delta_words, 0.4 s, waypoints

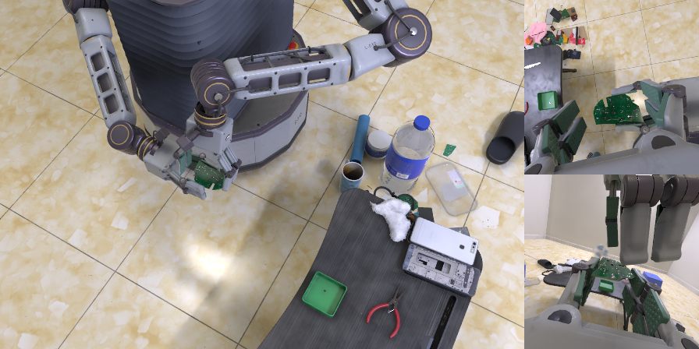R -145 1008 573, 86 -1 -52, -52 -1 -86, 51. L -137 954 557, -14 94 -31, -92 -1 38, 97. Camera 1500, -1 86 50, 100 2 0

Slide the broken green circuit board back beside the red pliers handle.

R right 0 close 10 L down 16 away 1 tipaway 0 close 1
